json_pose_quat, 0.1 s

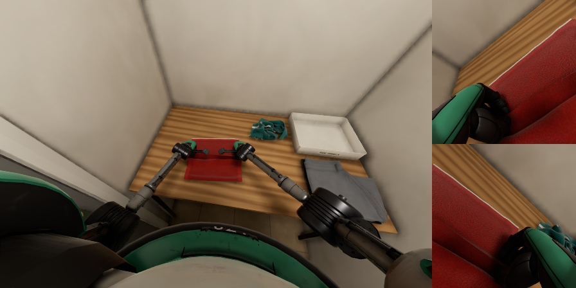R 564 -32 16, 3 1 -100, 99 11 3, 19, tips 16 31 123, 21 65 125, 4 65 125, -13 66 121, -28 69 109. L 535 209 15, 3 1 -100, -99 -12 -4, 4, tips 17 -42 120, 21 -60 123, 4 -63 124, -13 -62 121, -28 -64 109. Base. Head 9 52. Camera 101 12 709, 60 9 -79, 15 -99 0
{"right": {"position": [0.564, -0.032, 0.016], "rotation": [0.007, 0.668, 0.744, 0.011], "gripper": 0.019, "thumb": [0.016, 0.031, 0.123], "index": [0.021, 0.065, 0.125], "middle": [0.004, 0.065, 0.125], "ring": [-0.013, 0.066, 0.121], "little": [-0.028, 0.069, 0.109]}, "left": {"position": [0.535, 0.209, 0.015], "rotation": [0.016, -0.748, 0.664, -0.008], "gripper": 0.004, "thumb": [0.017, -0.042, 0.120], "index": [0.021, -0.060, 0.123], "middle": [0.004, -0.063, 0.124], "ring": [-0.013, -0.062, 0.121], "little": [-0.028, -0.064, 0.109]}, "base": [0.000, 0.000, 0.000], "head": [0.150, 0.899]}

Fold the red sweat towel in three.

{"right": {"position": [0.564, -0.027, 0.016], "rotation": [0.005, 0.665, 0.747, 0.015], "gripper": 0.033, "thumb": [0.013, 0.020, 0.125], "index": [0.021, 0.069, 0.126], "middle": [0.003, 0.068, 0.126], "little": [-0.028, 0.068, 0.109]}, "left": {"position": [0.534, 0.210, 0.010], "rotation": [0.015, -0.748, 0.663, -0.006], "gripper": 0.009, "thumb": [0.015, -0.037, 0.123], "index": [0.021, -0.061, 0.125], "ring": [-0.013, -0.058, 0.121], "little": [-0.028, -0.061, 0.109]}, "head": [0.150, 0.898]}
